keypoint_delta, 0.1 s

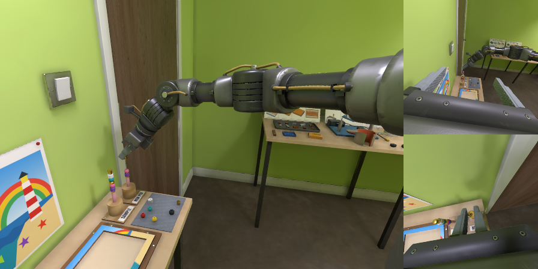R -256 346 663, -62 77 13, 20 0 98, 15. L -315 21 179, 21 24 95, 97 9 -24, 110. Camera 524, 1 37 93, 100 -2 0

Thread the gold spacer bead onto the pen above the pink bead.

R500502500503500515497500486 L500500500500500500500500500
